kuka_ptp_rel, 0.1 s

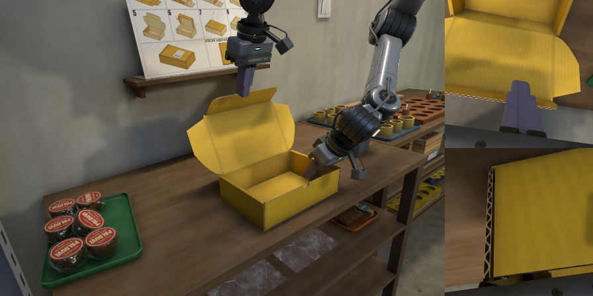R joints 24 0 -113 67 28 -79 101, 271 43 24, 55 -18 -81, 30 96 -1, 14. L joints 65 51 -92 123 -66 -38 136, 396 181 273, 29 -9 -95, 30 95 0, 0. Torso joints 654. Base. Camera 1 729 390, 61 -70 -36, -77 -63 -7

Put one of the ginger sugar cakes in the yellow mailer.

R: PTP_REL {A1 0.37, A2 0.18, A3 -0.03, A4 0.85, A5 0.32, A6 -0.77, A7 -0.22}
R: GRIP(25.9)
L: PTP_REL {A1 -0.55, A2 4.39, A3 0.49, A4 0.11, A5 1.79, A6 2.38, A7 -5.05}
